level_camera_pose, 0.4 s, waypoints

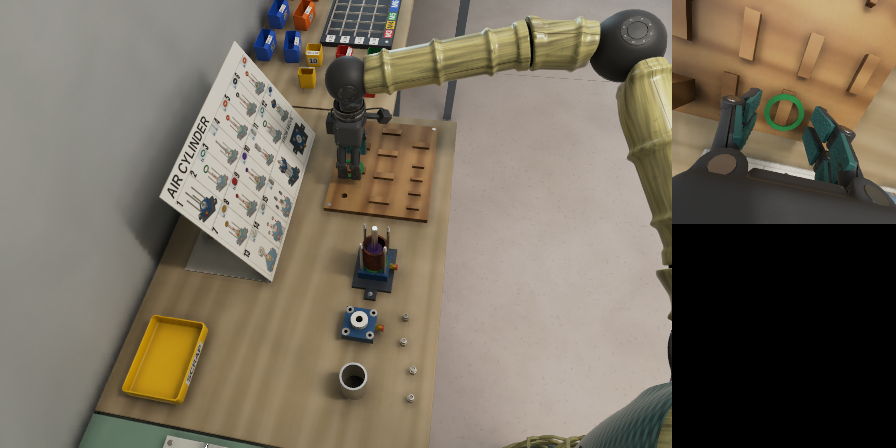R -20 874 768, 0 100 -1, -19 -1 -98, 66. Base. Camera 921, -5 83 56, 100 7 0
R495718442500600499481499402066 B500500500

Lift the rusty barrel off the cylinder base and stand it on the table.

R495697441500600500482500402066
